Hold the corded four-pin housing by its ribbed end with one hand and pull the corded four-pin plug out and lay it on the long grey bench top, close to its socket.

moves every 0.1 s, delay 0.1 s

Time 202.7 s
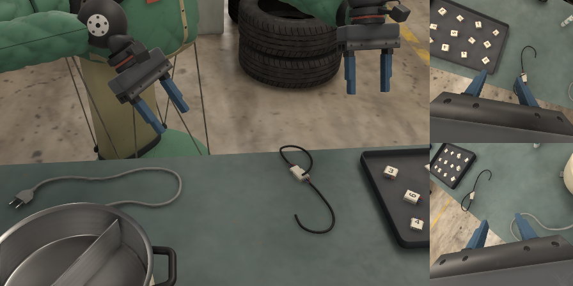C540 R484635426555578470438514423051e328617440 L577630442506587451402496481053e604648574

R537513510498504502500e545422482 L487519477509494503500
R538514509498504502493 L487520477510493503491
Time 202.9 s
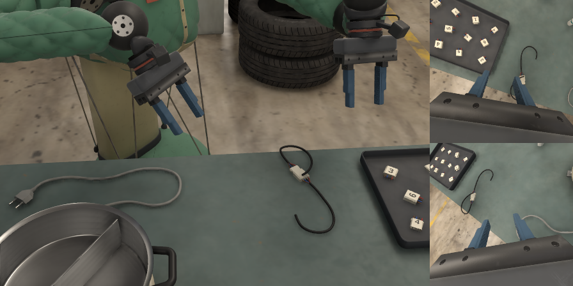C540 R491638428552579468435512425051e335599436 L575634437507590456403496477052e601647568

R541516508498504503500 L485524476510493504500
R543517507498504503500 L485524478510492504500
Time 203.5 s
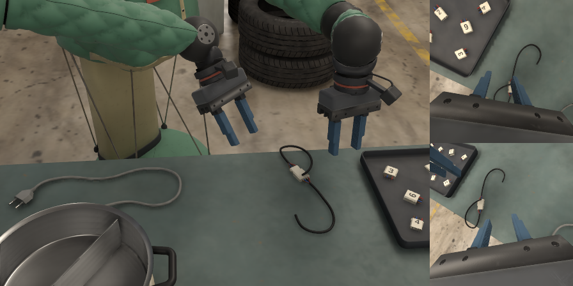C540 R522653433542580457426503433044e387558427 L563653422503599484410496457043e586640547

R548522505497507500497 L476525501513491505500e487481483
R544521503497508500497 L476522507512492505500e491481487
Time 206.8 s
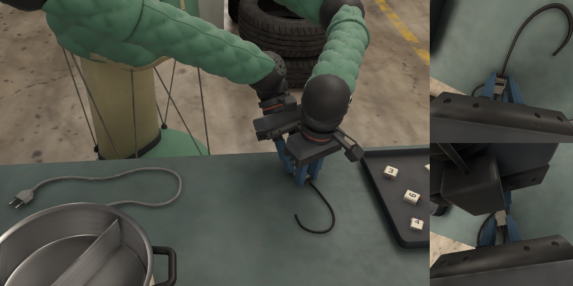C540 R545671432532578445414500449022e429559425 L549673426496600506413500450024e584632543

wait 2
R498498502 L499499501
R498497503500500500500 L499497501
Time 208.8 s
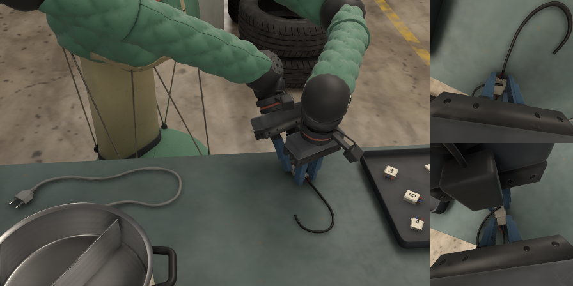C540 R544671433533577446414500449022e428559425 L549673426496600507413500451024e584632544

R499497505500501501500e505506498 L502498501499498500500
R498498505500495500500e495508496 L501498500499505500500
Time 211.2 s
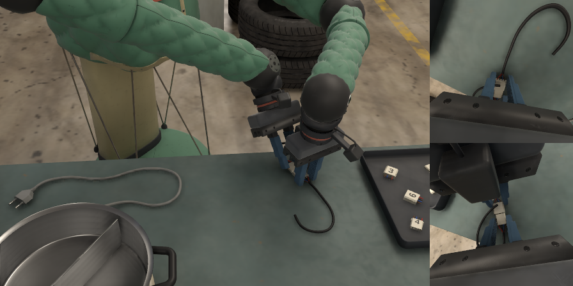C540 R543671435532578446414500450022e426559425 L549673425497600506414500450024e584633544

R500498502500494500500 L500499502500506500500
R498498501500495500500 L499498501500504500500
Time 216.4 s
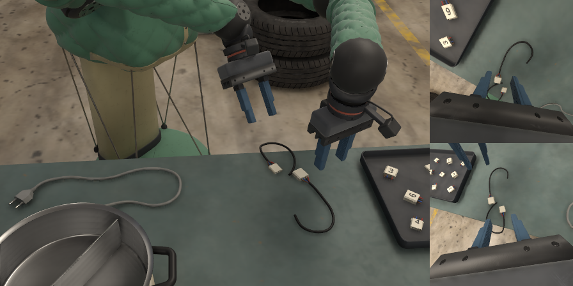C540 R527648446532578446414500449041e407547430 L556649414497600506413500450042e576616535

done
